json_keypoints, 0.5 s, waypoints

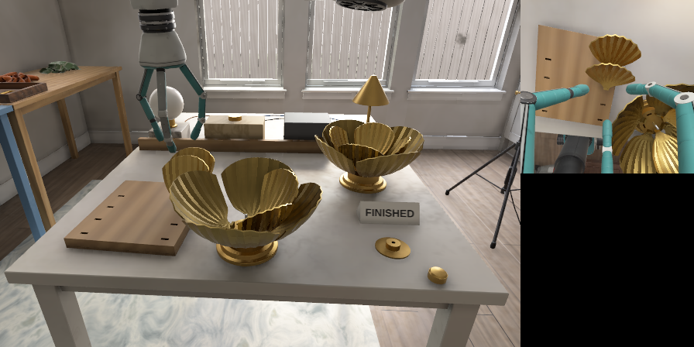R 503 -179 182, 6 -2 -100, -46 -89 -2, 63, tips 0 -37 200, 33 19 199, -33 19 200. Base. Camera -160 -340 418, 90 -1 -43, -2 -100 -1
{"arm": {"points": [495.1, -177.4, 301.9, 521.9, -142.5, 182.8, 483.4, -216.0, 181.6], "thumb": [0.0, -37.3, 199.5], "index": [32.9, 19.4, 199.4], "middle": [-33.0, 19.0, 199.6]}, "base": [0.0, 0.0, 0.000]}

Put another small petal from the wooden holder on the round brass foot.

{"arm": {"points": [519.4, -182.6, 288.3, 504.2, -152.7, 165.9, 556.7, -216.2, 171.7], "thumb": [0.0, -37.5, 199.6], "index": [33.1, 19.5, 199.5], "middle": [-32.9, 19.4, 199.6]}, "base": [0.0, -0.1, 0.000]}
